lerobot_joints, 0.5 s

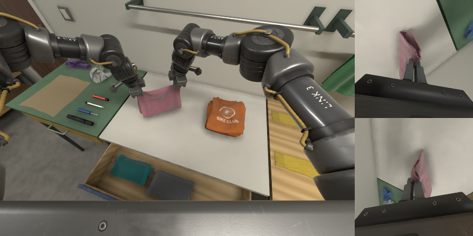R joints 94 -3 -107 54 -60 4 45, 686 11 1060, 29 18 -94, -91 -24 -33, 5. L joints 102 23 -121 91 -52 -7 81, 642 185 1048, 36 -8 -93, 91 24 33, 5. Torso joints 868. Base. Head 0 54. Camera 122 0 1554, 58 0 -81, 0 -100 0
{"right_j1.pos": 93.6, "right_j2.pos": -3.3, "right_j3.pos": -107.2, "right_j4.pos": 54.2, "right_j5.pos": -60.3, "right_j6.pos": 3.6, "right_j7.pos": 45.2, "right_grip.pos": 5, "left_j1.pos": 102.0, "left_j2.pos": 23.1, "left_j3.pos": -120.9, "left_j4.pos": 91.2, "left_j5.pos": -51.5, "left_j6.pos": -7.2, "left_j7.pos": 81.1, "left_grip.pos": 4, "t1.pos": 868.1, "forward.pos": 0.0, "left.pos": 0.0, "turn_left.pos": 0.0, "pan.pos": 0.0, "tilt.pos": 54.4}

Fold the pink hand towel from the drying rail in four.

{"right_j1.pos": 91.4, "right_j2.pos": -1.6, "right_j3.pos": -105.8, "right_j4.pos": 59.8, "right_j5.pos": -61.4, "right_j6.pos": -2.3, "right_j7.pos": 52.4, "right_grip.pos": 2, "left_j1.pos": 98.9, "left_j2.pos": 23.8, "left_j3.pos": -121.6, "left_j4.pos": 89.8, "left_j5.pos": -47.6, "left_j6.pos": -7.1, "left_j7.pos": 74.0, "left_grip.pos": 0, "t1.pos": 868.1, "forward.pos": 0.0, "left.pos": 0.0, "turn_left.pos": 0.0, "pan.pos": 0.0, "tilt.pos": 54.4}
